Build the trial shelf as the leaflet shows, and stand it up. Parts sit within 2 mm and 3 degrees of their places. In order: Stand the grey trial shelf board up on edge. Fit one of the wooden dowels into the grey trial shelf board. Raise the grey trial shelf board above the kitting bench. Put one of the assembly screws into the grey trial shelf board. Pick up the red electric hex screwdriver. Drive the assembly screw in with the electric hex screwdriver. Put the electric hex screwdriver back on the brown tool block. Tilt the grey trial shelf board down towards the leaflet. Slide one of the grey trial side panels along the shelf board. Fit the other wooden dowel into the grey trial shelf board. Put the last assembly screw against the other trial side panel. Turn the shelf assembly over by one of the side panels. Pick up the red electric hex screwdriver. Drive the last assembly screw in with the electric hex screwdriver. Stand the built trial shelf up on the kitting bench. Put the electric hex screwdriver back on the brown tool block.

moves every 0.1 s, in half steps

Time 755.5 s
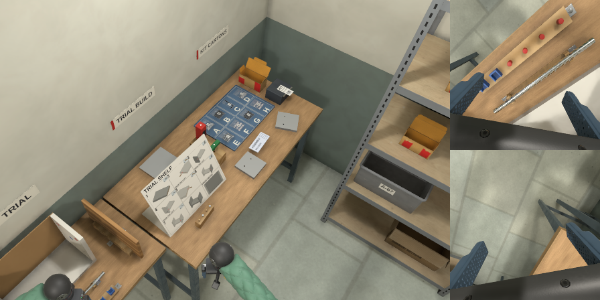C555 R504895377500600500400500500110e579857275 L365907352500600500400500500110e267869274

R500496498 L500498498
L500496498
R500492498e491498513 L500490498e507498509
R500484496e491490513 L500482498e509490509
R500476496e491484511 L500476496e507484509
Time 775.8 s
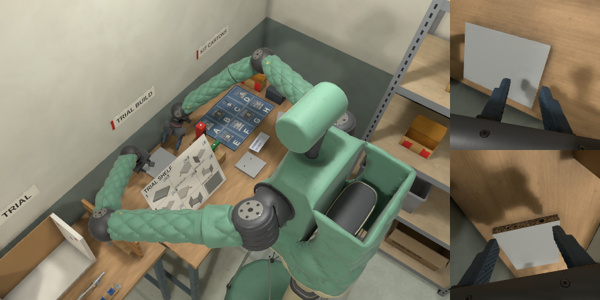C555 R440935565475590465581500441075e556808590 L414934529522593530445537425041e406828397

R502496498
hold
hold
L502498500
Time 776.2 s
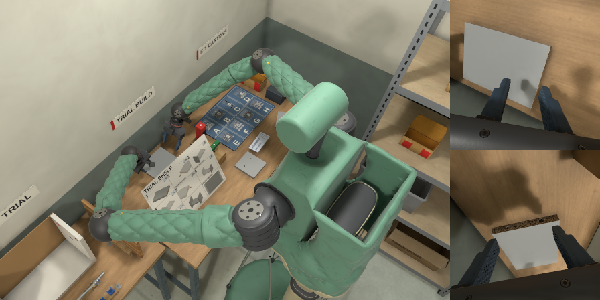C555 R440935565475591466581500441075e556808590 L413933529522593530445537425041e406828397

L504496500
R500496500
hold
hold
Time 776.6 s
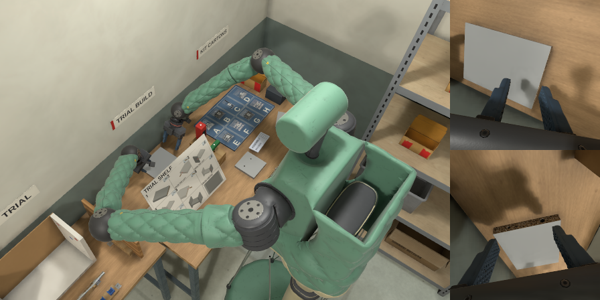C555 R440935565475590466581500441075e556808590 L414933529522593530445537425041e406828397

hold
R502510496502502500500 L502510500
R501524494 L502526500
R499532492 L502534500
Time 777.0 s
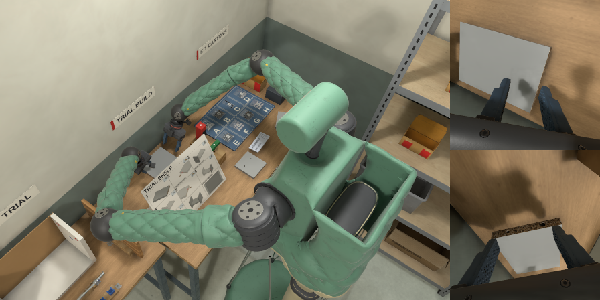C555 R440939564475591466580500440075e554809589 L414937529522593530445537425041e406829398

R499532494 L502530500502500500500
R502524496 L502524500e514524523
R502518496 L502518498e512518525
R502514496 L504512500
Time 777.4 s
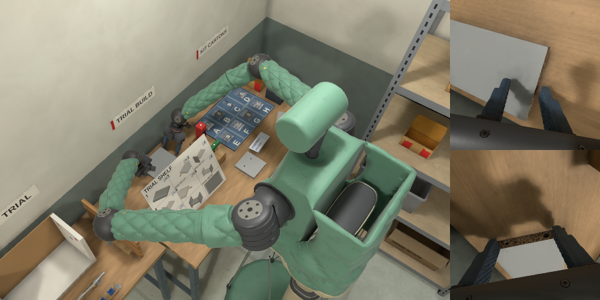C555 R439945564475591466580500440075e553814588 L414943530522593531445538426041e408832399

R502514498 L504514500
R502506498 L507508505
R502500498 L509500509
L509496509
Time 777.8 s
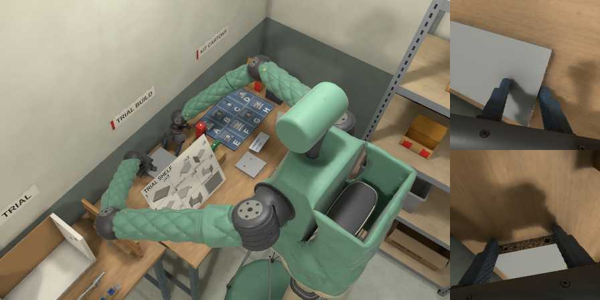C555 R439947563475591466580500440075e553816587 L415945531522593531445538426041e409834401

L509496505
R500496496 L506492503
R497496492 L504484502
R495494488 L504476502
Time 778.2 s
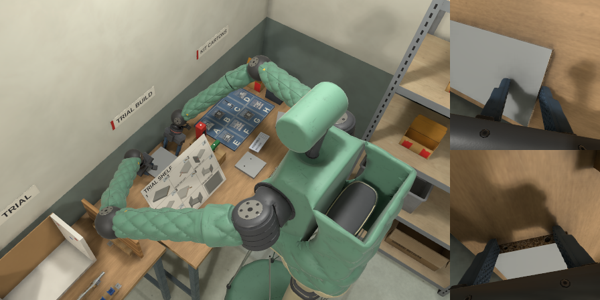C555 R439947563475591467580500440075e552816587 L415943532522593530445537425042e409833402

R495494486 L506470503
L509464507502500500497
L511458511
L515454515
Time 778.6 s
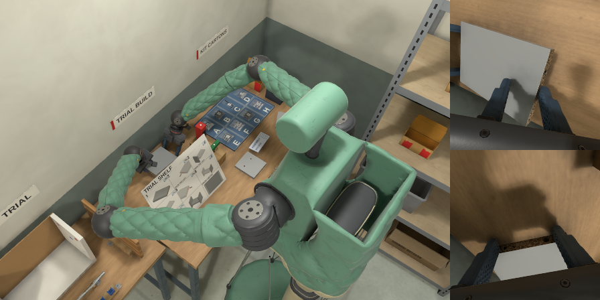C555 R439947563475591467580500440075e552815587 L415936532521593530445536425040e407829401

R495494492 L518452516
L520452520
L522456520
R497492492 L524456524
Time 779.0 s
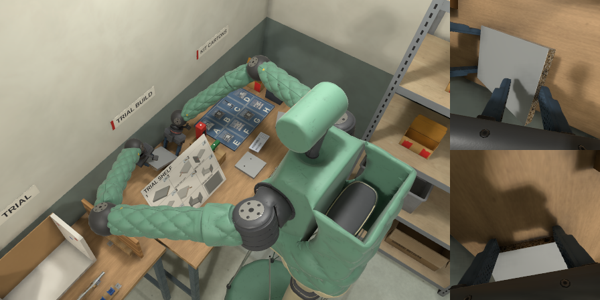C555 R439947564476591468580500440075e552815586 L418926535521593530445536425040e405825401

L524456526
R497492492 L527458528
R497492492 L527462528
R499492494 L529464531e508498539
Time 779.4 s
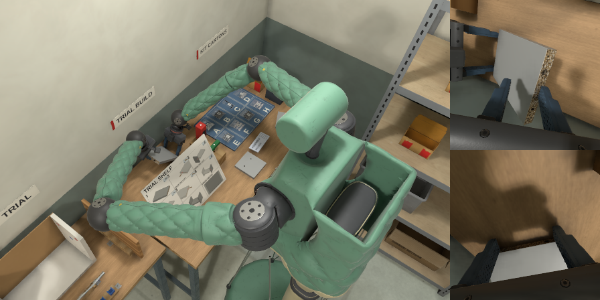C555 R440947564476591467580500440075e552815587 L421918539521593530445536425040e405821404

R500492496 L529468533e508496541
R500492498 L531472533e512506541
R500492498 L534474537e514510543
R502492500 L534478537
